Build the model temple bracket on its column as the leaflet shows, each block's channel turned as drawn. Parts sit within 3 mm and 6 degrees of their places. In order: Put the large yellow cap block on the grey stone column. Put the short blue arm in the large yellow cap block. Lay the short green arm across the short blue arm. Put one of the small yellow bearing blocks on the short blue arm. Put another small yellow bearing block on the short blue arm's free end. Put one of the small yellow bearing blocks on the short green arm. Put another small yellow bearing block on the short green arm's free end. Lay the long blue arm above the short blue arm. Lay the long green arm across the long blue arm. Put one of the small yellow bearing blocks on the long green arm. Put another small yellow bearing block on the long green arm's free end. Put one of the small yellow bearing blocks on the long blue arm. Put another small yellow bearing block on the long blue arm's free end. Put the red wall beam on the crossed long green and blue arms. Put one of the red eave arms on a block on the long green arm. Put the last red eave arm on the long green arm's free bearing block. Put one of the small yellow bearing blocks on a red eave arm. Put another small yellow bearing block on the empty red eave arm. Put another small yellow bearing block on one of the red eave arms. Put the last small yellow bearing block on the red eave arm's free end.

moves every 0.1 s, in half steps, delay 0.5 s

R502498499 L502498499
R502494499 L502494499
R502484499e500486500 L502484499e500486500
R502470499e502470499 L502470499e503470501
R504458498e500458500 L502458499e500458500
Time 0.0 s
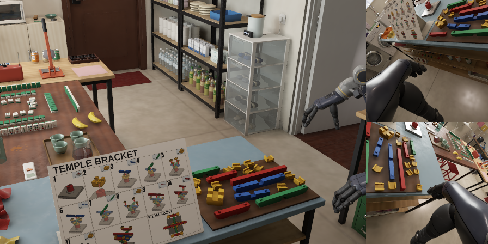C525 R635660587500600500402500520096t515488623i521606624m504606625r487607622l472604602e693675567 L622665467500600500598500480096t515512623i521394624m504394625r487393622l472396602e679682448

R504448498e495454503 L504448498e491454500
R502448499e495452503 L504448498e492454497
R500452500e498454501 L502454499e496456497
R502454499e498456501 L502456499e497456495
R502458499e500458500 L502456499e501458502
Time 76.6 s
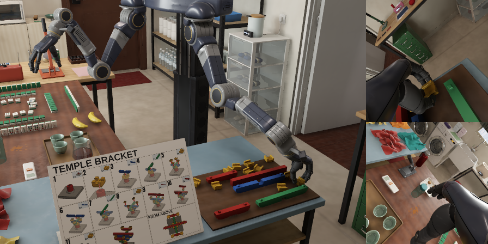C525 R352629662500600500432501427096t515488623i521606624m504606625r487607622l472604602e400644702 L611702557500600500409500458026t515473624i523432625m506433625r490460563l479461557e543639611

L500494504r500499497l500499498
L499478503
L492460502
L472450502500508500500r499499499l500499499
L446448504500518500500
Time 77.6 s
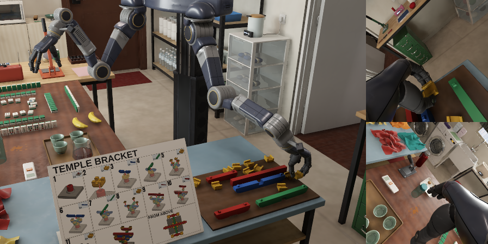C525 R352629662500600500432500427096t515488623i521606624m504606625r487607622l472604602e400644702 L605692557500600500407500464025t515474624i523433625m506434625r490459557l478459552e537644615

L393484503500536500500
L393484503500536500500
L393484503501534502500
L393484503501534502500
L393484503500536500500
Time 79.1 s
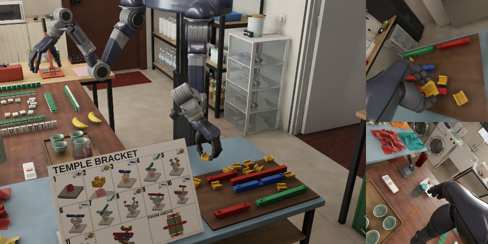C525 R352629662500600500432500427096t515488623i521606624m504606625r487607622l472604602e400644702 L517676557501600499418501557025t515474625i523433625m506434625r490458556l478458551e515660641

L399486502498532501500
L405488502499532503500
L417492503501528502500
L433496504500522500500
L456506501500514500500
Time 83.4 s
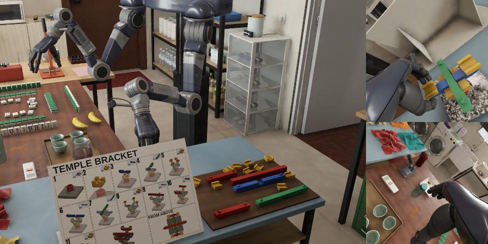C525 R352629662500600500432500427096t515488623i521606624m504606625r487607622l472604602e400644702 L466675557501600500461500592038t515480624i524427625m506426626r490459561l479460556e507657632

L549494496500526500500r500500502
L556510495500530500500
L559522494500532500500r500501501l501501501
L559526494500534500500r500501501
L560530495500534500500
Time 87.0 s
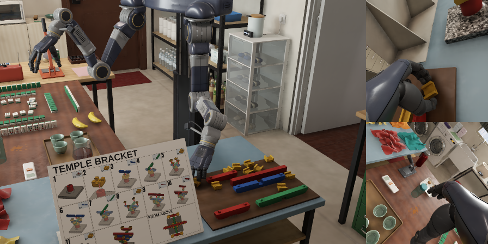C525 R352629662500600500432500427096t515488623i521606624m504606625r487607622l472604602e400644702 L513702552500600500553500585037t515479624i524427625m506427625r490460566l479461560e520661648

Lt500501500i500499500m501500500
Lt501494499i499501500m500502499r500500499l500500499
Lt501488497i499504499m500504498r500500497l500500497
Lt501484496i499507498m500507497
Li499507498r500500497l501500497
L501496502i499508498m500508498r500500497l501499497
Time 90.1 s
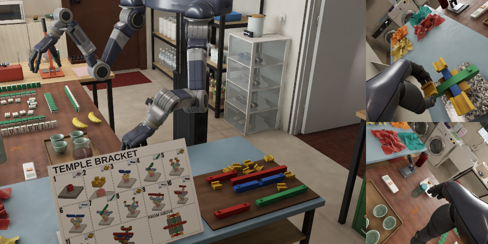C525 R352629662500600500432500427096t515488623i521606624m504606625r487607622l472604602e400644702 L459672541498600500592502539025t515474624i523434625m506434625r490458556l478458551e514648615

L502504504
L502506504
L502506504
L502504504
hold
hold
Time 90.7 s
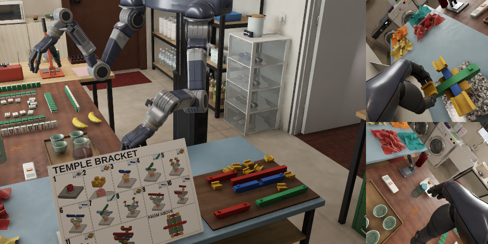C525 R352629662500600500432500427096t515488623i521606624m504606625r487607622l472604602e400644702 L459674541499600498592502538025t515474624i523434625m506434625r490458556l478458551e514648615

Lt500489498i500505499m500505498
Lt500496499i500502499m500502499
Lt500501500i500499500m500499500
Lt500502500i500498500m500498500
Lt500503500i500497500m500497500
Lt500504500i500496500m500496500
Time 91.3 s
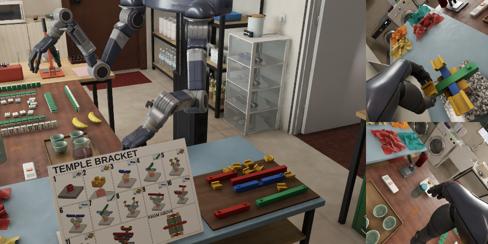C525 R352629662500600500432500427096t515488623i521606624m504606625r487607622l472604602e400644702 L459675541499600498592502538025t515474624i523434625m506434625r490458556l478458551e514648616

Lt500503500i500496500m500495500r500501501l500501501
Li500497500r500503503l500500503
Li500498500r500501506l500501503
Lm500499500r500501505l501502506
L501496502t500501500
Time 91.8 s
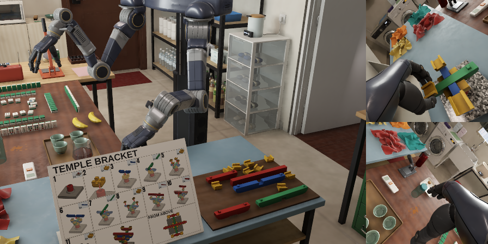C525 R352629662500600500432500427096t515488623i521606624m504606625r487607622l472604602e400644702 L459675541499600498592502538033t515478624i524430625m506430625r490458556l478458551e514648616

L504478503r500500502l500500503
L507460505500498500500r500500502l500500502
L528460513500488500500r500500502
L553470523502478499500r500500502
L574488533503472501500r500500502
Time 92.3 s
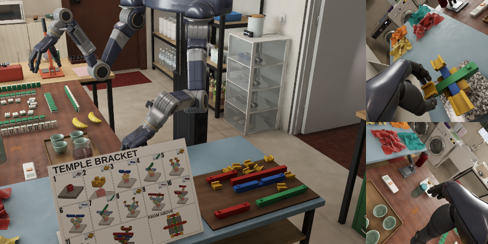C525 R352629662500600500432500427096t515488623i521606624m504606625r487607622l472604602e400644702 L459675541499600498592502538038t515480624i524427625m506426625r490460562l479461557e514648616

L587504538500468500500
L593516540500464500500
L593520540502464499500
L593524540502464499500
L594528539502464499500
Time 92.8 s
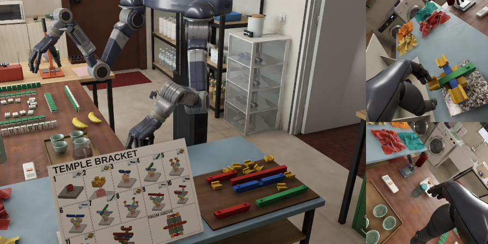C525 R352629662500600500432501427096t515488623i521606624m504606625r487607622l472604602e400644702 L472667547499600499584502554039t515480624i524427625m506426625r490460566l478461559e517652621

L594528539502464499500
L593528540502464499500
L593528540502464499500
L594528539501464497500
L593526540501464497500
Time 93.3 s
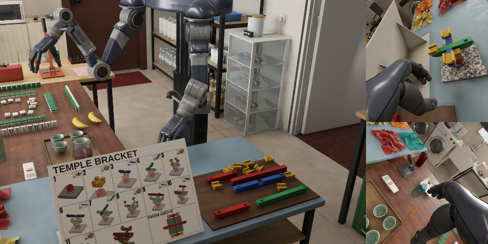C525 R352629662500600500432501427096t515488623i521606624m504606625r487607622l472604602e400644702 L495673556499600499563502577039t515480624i524427625m506426625r490460566l478461559e520660642

L593528540502464499500
L592528538500464500500
L592528538500464500500
L589528537502466499500
L584528535501468497500
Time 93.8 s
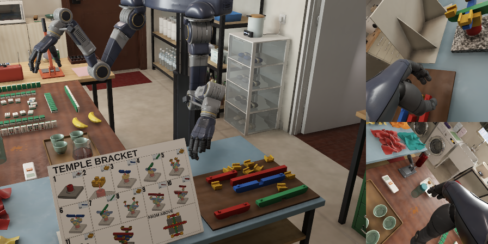C525 R352629662500600500432500427096t515488623i521606624m504606625r487607622l472604602e400644702 L520681567500600500533501594039t515480624i524427625m506426625r490460566l478461559e517662659

L573526531499472498500
L559522525500478500500
L543520519500484500500
L530518512499488498500
L514510506
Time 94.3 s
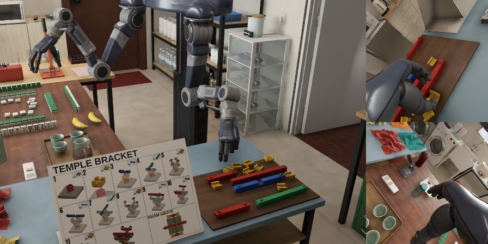C525 R352629662500600500432500427096t515488623i521606624m504606625r487607622l472604602e400644702 L547689578500600500498500600039t515480624i524427625m506426625r490460566l478461559e513662667

L504504505
hold
hold
L500508500503500501500
L500518500
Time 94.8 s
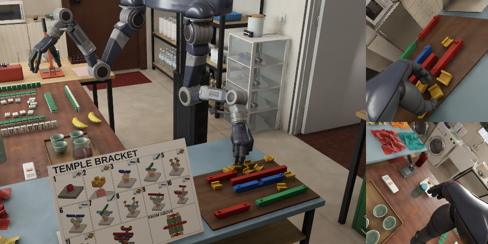C525 R352629662500600500432500427096t515488623i521606624m504606625r487607622l472604602e400644702 L555694582500600500486500599039t515480624i524427625m506426625r490460566l478461559e511661669

L500522500
L501524502
L501522502
L501518502
L501512502
L501506502
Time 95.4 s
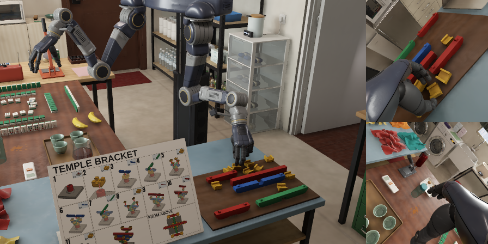C525 R352629662500600500432500427096t515488623i521606624m504606625r487607622l472604602e400644702 L555697581500600501486499599039t515480624i524427625m506426625r490460566l478461559e511661669

hold
hold
L501500502t500496500i500503500m500504500
Li500504500m500505500
Lt500496500m500505500
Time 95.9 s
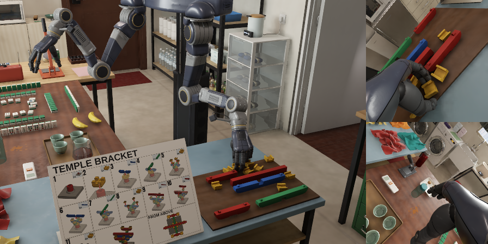C525 R352629662500600500432500427096t515488623i521606624m504606625r487607622l472604602e400644702 L555702582500600501486499599039t515480624i524427625m506426625r490460566l478461559e511661670

Lt500497500i500504500m500505500
Lt500497500i500504500m500505500
Lt500497500i500504500m500505500
Lt500499500i500499500m500501500
Lt501493499i500501500m500502499r500500499
Lt501487497i499504499m500505498r500500497l501500497
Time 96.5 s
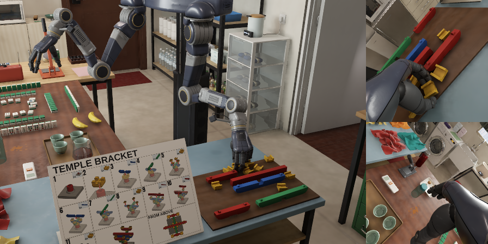C525 R352629662500600500432500427096t515488623i521606624m504606625r487607622l472604602e400644702 L555702582500600501486499599030t515476624i524431625m506431625r490460566l478461559e511661670

Lt501484496i499507498m500507497
Lt501486496r500500497
L500496500t501485496i499508498m499509497r500500497l501500498
L498482501l501499498
L491464500500504500500r500500497l500500498
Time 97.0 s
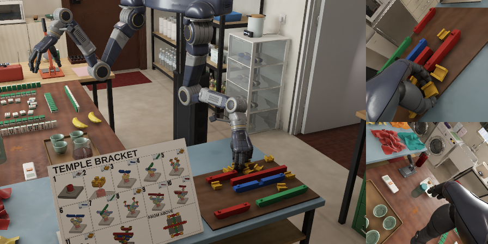C525 R352629662500600500432500427096t515488623i521606624m504606625r487607622l472604602e400644702 L555702582500600501486499599027t515475624i524432625m506434626r490460565l478461559e511661670

L469458495500512500500r500500497l500500498
L443460492500520500500
L424462490500528500500r500499498l500499498
L414462488498532501500
L407462487499534503500
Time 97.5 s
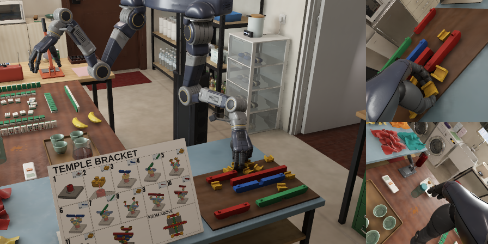C525 R352629662500600500432500427096t515488623i521606624m504606625r487607622l472604602e400644702 L554699581500600501486499599025t515474624i523433625m506434625r490460561l479460555e511661670

L404462486501536502500r499499499l500499499
L404462486500536500500
L406464485500534500500
L406464485499534503500t500485496r500499499l500499499
L404462486499536503500
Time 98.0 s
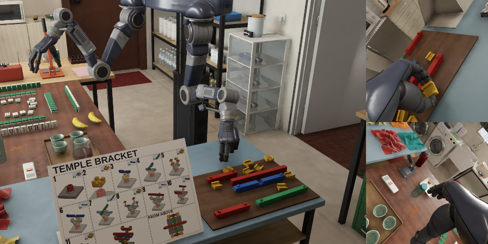C525 R352629662500600500432500427096t515488623i521606624m504606625r487607622l472604602e400644702 L536688578500600500510500600025t515474624i523433625m506434625r490460558l479460552e513661671

L405462488501536502500
L407464487500536500500
L406464485498534501500e515498435
L404464486499534503500
L407464487501534502500
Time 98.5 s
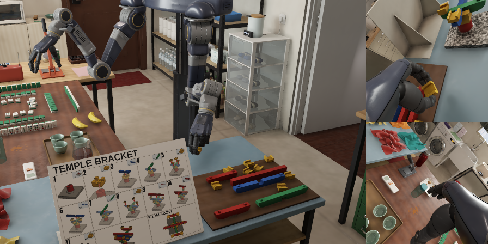C525 R352629662500600500432500427096t515488623i521606624m504606625r487607622l472604602e400644702 L506677573500600500546500589025t515474624i523433625m506434625r490458556l478458551e517662663

L404464486501536502500
L404470486498536501500
L405476488498536501500
L410488488499532503500
L420504490499530503500
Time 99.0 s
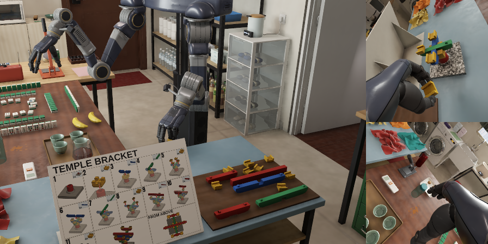C525 R352629662500600500432500427096t515488623i521606624m504606625r487607622l472604602e400644702 L483669569500600500570500571025t514474624i523433625m506434625r490458556l478458551e519661644

L440524491498522501500
L462538494498514501500
L481538498499508503500
L495532503
L501518502
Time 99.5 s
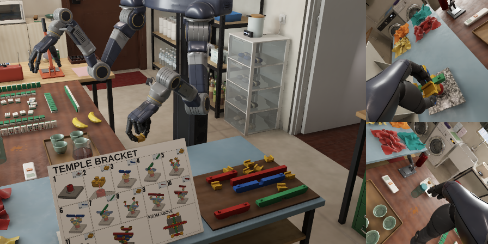C525 R352629662500600500432500427096t515488623i521606624m504606625r487607622l472604602e400644702 L454664565500600500591500542025t514474624i523433625m506434625r490458556l478458551e515655626

hold
hold
hold
L502500504498498501500
L502502504
